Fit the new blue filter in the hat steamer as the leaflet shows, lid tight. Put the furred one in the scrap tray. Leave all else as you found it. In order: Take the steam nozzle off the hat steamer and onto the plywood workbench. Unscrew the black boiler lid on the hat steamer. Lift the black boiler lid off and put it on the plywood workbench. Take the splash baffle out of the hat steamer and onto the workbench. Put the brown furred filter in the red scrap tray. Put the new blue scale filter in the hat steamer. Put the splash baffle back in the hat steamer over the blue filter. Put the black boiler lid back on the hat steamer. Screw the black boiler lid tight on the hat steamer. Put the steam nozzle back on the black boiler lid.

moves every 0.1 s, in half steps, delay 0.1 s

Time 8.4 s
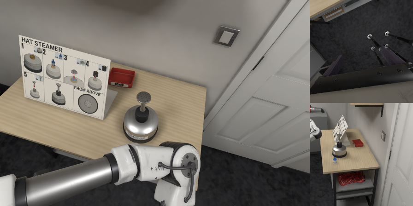C554 R446628250500600500593500464110e525600280

hold
B501502500
B505506499
B510513497
B516520496
B521526495
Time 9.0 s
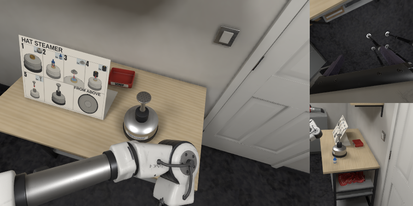C554 R445628252500600500593500463110e524600283

B526531494
B529536493
B532540492
B534542491
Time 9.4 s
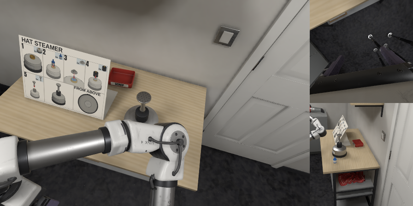C554 R439628266500600500592500462110e519600296

B536543491
B536544491
B536544491
B534542492
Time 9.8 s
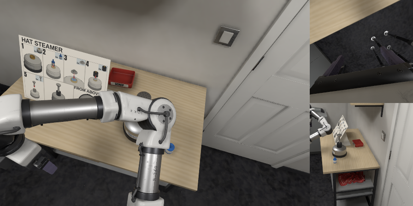C554 R431628287500600500591500460110e512600315

B532539492
B529536493
B525531493
B521526495
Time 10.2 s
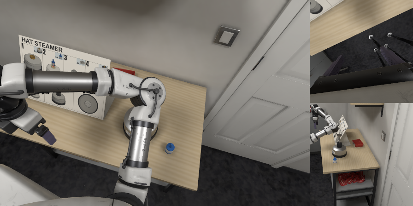C554 R424628307500600500590500457110e506600333

B516520496
B511514498
B506507499
hold
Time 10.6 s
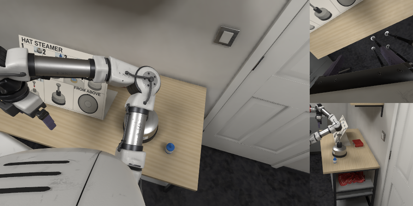C554 R421628318500600500590500456110e503600342

hold
hold
hold
hold
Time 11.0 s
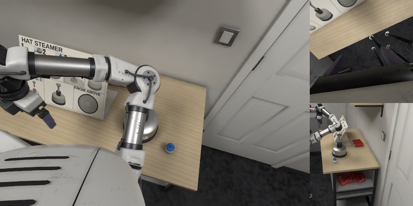C554 R421628318500600500590500456110e503600343

R510474503
R525452508500500500490
R559456519
R590478530e595494474
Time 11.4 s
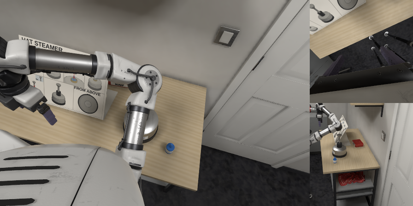C554 R424622319500600500590500456110e504599342

R609494537e626488455
R615496536e627494447
R614498534e617502442
R613500536e612506435
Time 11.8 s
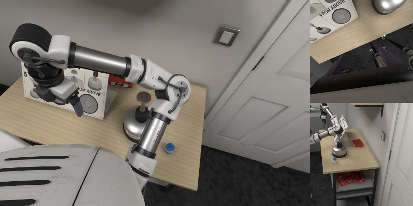C554 R445620326500600500590500456100e526598335

R613500538e607500423
R613500536e598500416
R613500536e588500413
R611500536e578500412
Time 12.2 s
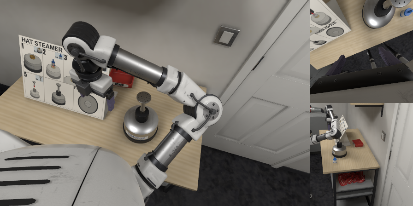C554 R468621334500600500590500456100e547599320

R613500538e566496409
R613500536e556496410
R611500536e546494414
R604500533e534500431
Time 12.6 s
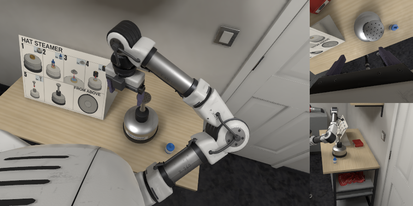C554 R491621341500600500590500456100e561599302

R582500527e523496446
R555500519e512488459
R529500511e502482472
R514500505e501492488
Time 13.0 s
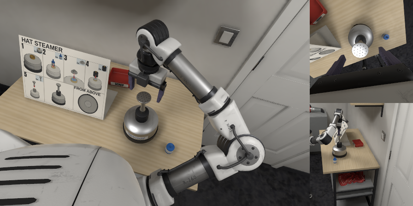C554 R505621346500600500590500456100e567598290

hold
hold
hold
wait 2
R490520499500500500470
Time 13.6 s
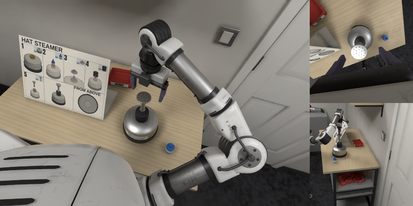C554 R506621347500600500590500456100e567597288

R482540498
R484550501
R494542501
R498524500
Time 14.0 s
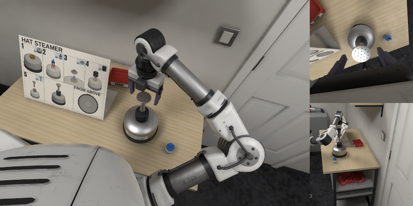C554 R504628347500600500590500456084e567599289

R500508500
hold
R500500500500500500470
hold
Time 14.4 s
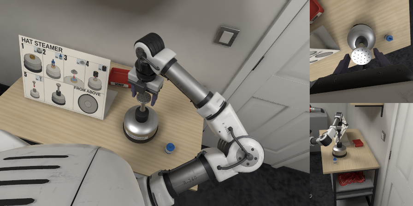C554 R504630347500600500590500456063e568600289

hold
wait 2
R500494500
R500486500
R500474500
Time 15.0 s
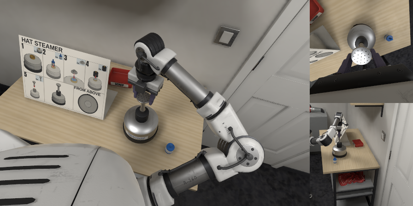C554 R504630347500600500590500456054e568600289

R500466498
R500464498
R500474500
R500484502
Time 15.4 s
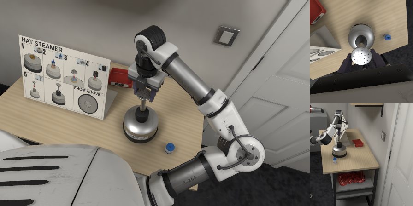C554 R504624346500600500590500456054e567598289

R500492500
hold
hold
hold
R472500496
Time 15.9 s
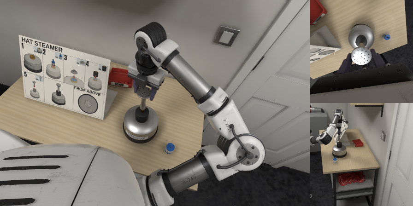C554 R504623346500600500590500456054e566597290

R438498493
R407498488e463462535
R391500485e452456542
R383508482e449474562
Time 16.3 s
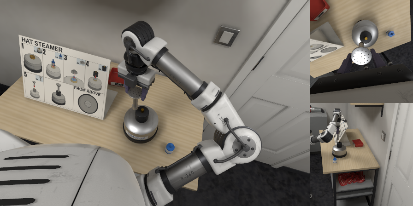C554 R494622345500600500590500456054e562593294

R385520484e449498582
R397546487e456530593
R415570489e463536579
R443594491
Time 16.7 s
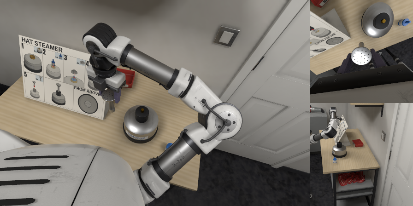C554 R471627342501600500590499456054e552591309

R468608495
R488616499
R498616502
R500606500
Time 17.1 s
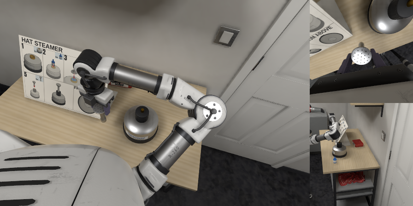C554 R463648341500600500590499456054e550599317

R500588500
R500560500
R500534500
R500514500
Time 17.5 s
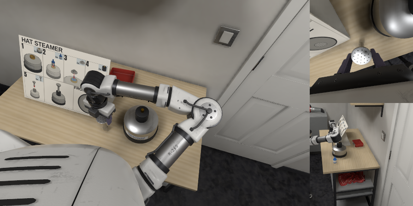C554 R463666341500600500590500456054e551607320

R502506500
hold
hold
R500504500500500498516
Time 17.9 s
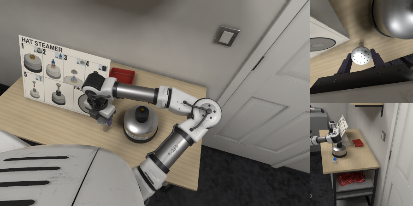C554 R463667340500600500590500456054e552608320

hold
hold
hold
hold
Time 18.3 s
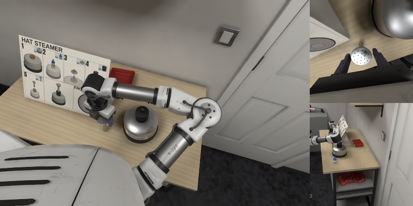C554 R463668340500600500590500456070e551607320

hold
R500492502500514500500
R500480500500538500500
R502464500500566500500e503486492
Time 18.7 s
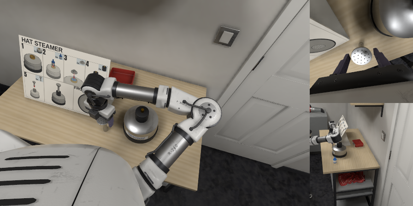C554 R463667341500600500587500451070e551607320

R504454500500588502500e503484488
R508452503500602502500e505492490
R510452501500608500500e505488488
R514456501500610500500e507492487
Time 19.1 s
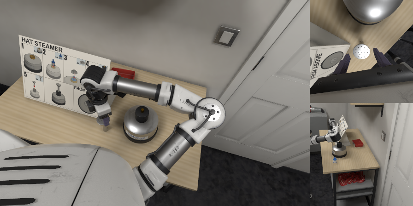C554 R464658341500600500542500409070e552603318

R518460502500608500500e510486481
R524466502500608500516e514488477
R528468504500608500500e514488475
R532474505500610500500e517490471
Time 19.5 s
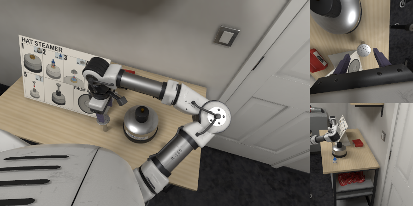C554 R468650341500600500468500405070e554601314

R536476505500610500500e519490467
R540482505500608500500e521494466
R544486506500608500500e522486458
R548490506500608500500e523498462
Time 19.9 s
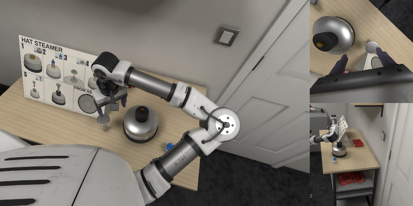C554 R475646342500600500412500453086e558599308

R552492506500608500500e524494456
R553496509500608500500e527508460
R557500509500610500500e524496452
R557502509500608500500e524506458
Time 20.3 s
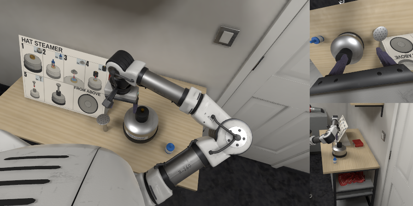C554 R486644344500600500404500526086e563599299

R560500507500608500500e520498454
R558500507500606500500e518502455
R557500509500606500500e516500459
R547500508500590500500e511496465
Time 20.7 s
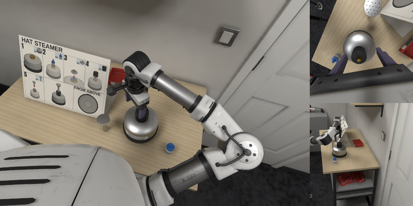C554 R497645345500600500448499585086e567599290

R534500505500564500500e505488470
R520500502500538500500
R510500501498518500500
R504500500500508500500
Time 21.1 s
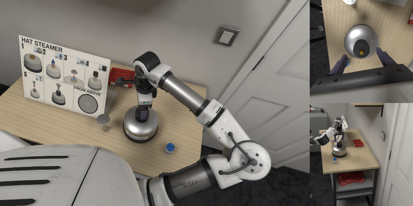C554 R504645346500600500486500599086e569598284

hold
hold
hold
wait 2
R500518500500500500486
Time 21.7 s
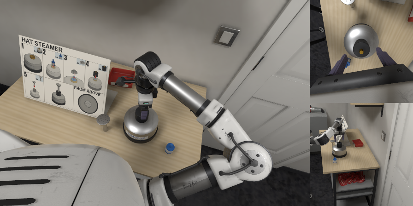C554 R504645346500600500488499599086e568597283

R502536500
R502550500
R502552500
R500544500
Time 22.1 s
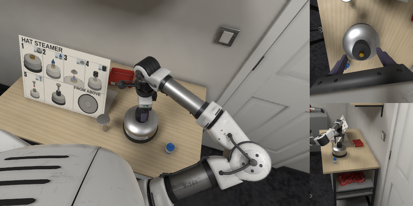C554 R504651346500600500488500599086e569599283

R500532500
R500516500
hold
hold
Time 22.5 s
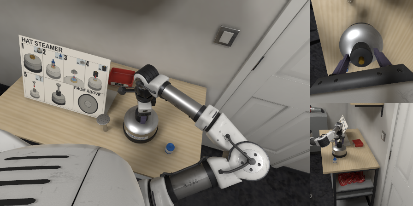C554 R504657346500600500488500599072e570602284

R500500500500500500470
hold
hold
hold
hold
